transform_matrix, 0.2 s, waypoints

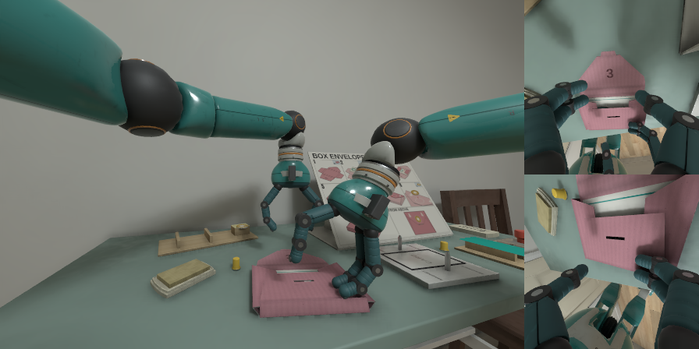R 469 -29 49, -17 53 -83, 16 -82 -55, 64, tips 0 -42 142, 12 40 143, -12 40 143. L 612 14 74, -10 -1 -99, 9 -100 0, 65, tips 0 42 141, 12 -41 142, -12 -40 142. Base. Head 9 0. Camera 185 14 191, 99 15 0, 15 -99 0
right matrix: 0.973 0.158 -0.169 0.469 0.225 -0.818 0.529 -0.029 -0.054 -0.553 -0.831 0.049; gripper: 0.064; thumb: 0.000 -0.042 0.142; index: 0.012 0.040 0.143; middle: -0.012 0.040 0.143
left matrix: 0.991 0.093 -0.100 0.612 0.093 -0.996 -0.008 0.014 -0.100 -0.001 -0.995 0.074; gripper: 0.065; thumb: 0.000 0.042 0.141; index: 0.012 -0.041 0.142; middle: -0.012 -0.040 0.142
base: 0.000 0.000 0.000
head: 0.155 0.001

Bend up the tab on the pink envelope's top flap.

right matrix: 0.972 0.155 -0.174 0.468 0.226 -0.813 0.537 -0.028 -0.058 -0.561 -0.826 0.043; gripper: 0.071; index: 0.012 0.048 0.144; middle: -0.012 0.045 0.144
left matrix: 0.990 0.118 -0.072 0.621 0.109 -0.988 -0.114 0.010 -0.084 0.105 -0.991 0.071; thumb: 0.000 0.041 0.141; index: 0.012 -0.040 0.142
head: 0.153 0.002
